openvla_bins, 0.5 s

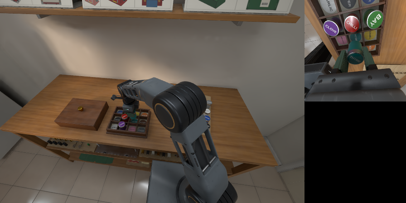R -122 63 689, 0 66 75, 13 -75 65, 40. Base. Camera 1569, 0 -66 -75

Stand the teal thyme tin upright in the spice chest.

127 151 157 128 129 127 84 128 128 128
